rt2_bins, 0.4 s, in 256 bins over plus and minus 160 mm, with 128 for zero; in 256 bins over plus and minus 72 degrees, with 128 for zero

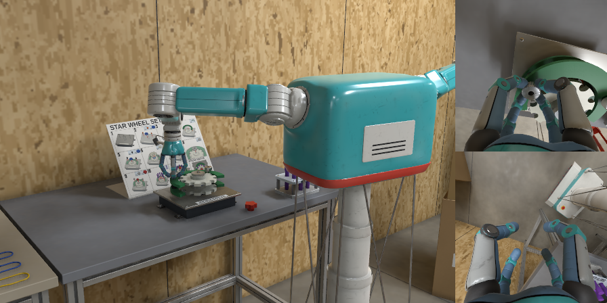R 280 -402 1002, 0 -1 -100, 20 98 -1, 56, tips 0 -35 123, 34 0 123, 0 35 123, -34 0 123. L 444 438 974, 0 0 -100, 93 -38 -1, 20, tips 0 17 121, 17 0 122, 0 -16 122, -16 0 122. Base. Camera -1125 1016 1494, 86 -44 -25, -45 -89 0

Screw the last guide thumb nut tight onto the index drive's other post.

0 128 128 128 128 128 128 143 128 128 128 128 128 128 128 128 128 128 128 128 128 128 128 127 127 37 244 128 128 128 128 128 128 128 128 128 128 128 128 128 128 128
